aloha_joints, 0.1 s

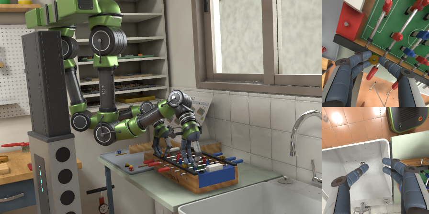R joints 58 -11 128 -27 -87 -141, 217 -536 197, 0 0 -100, 24 97 0, 31, tips 0 -24 145, 12 24 146, -12 24 146. L joints -42 3 100 25 -69 142, 396 -119 115, 1 -3 -100, 22 -97 3, 14, tips 0 15 144, 12 -16 146, -12 -15 146. Torso joints 790. Base. Camera -653 -1521 589, 60 79 -13, 79 -61 -7
[-0.725, 0.045, 1.745, 0.428, -1.197, 2.485, 0.11, 0.000, 0.015, 0.144, 0.012, -0.016, 0.146, -0.012, -0.015, 0.146, 1.017, -0.188, 2.240, -0.474, -1.522, -2.454, 0.25, 0.000, -0.024, 0.145, 0.012, 0.024, 0.146, -0.012, 0.024, 0.146, 0.790, 0.000, 0.000, 0.000]

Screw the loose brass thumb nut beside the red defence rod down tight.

[-0.697, 0.073, 1.715, 0.544, -1.301, 2.276, 0.00, 0.000, -0.007, 0.134, 0.012, 0.001, 0.139, -0.012, 0.002, 0.139, 1.016, -0.189, 2.241, -0.475, -1.522, -2.453, 0.25, 0.000, -0.025, 0.145, 0.012, 0.024, 0.146, -0.012, 0.023, 0.147, 0.790, 0.000, 0.000, 0.000]
